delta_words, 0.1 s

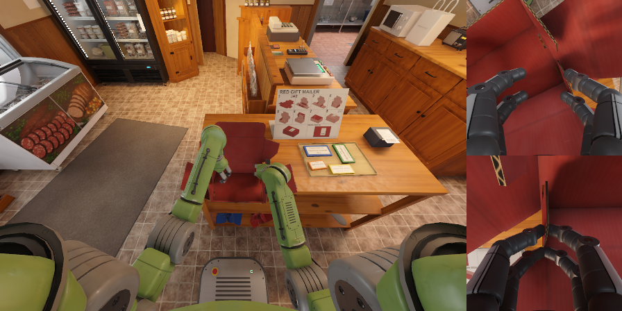R 146 651 427, 1 78 63, -100 0 2, 0, tips 18 -4 146, 18 8 146, -18 5 145, -18 -5 145. L -71 618 377, -2 100 6, -85 -5 53, 50, tips 19 33 146, 18 -32 147, -18 -32 146, -18 32 147. Base. Head 0 52. Camera 1596, 0 79 62, 100 0 0

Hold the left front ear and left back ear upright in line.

R down 6 tipnear 1t501522487i499466477m500470480r500529480 L left 10 up 2 away 1 tipnear 1 ccw 9 tipright 1 open 1t500500500i500499500m500499500r500501500 B500500500
